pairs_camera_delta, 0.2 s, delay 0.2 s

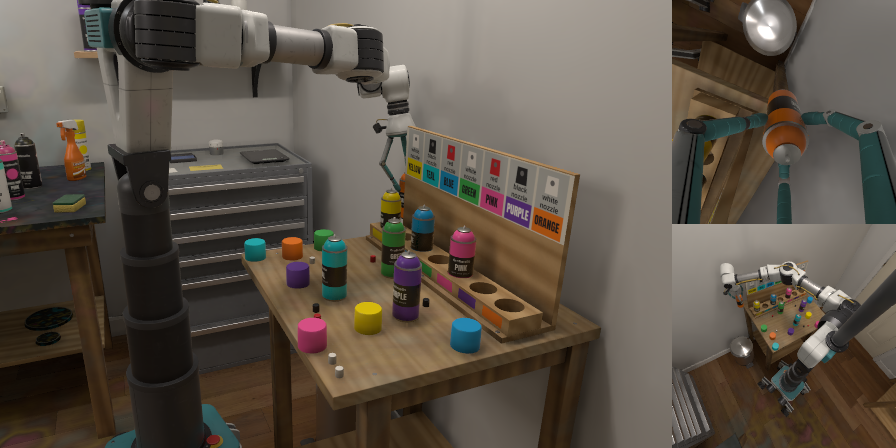R 204 -107 1497, 15 96 23, 94 -21 26, 46, tips 0 -28 198, 26 16 199, -25 15 199. Base. Camera 1364, 1 -94 -33

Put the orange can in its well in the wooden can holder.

position x=-75 y=-72 z=-35 rotation rx=+0.0 ry=+0.0 rz=+0.0 grip=-15 thumb thumb_x=+0 thumb_y=+20 thumb_z=-5 index index_x=-27 index_y=-18 index_z=-10 middle middle_x=+25 middle_y=-15 middle_z=-9 | base forward=+0 left=+0 turn_left=+0.0
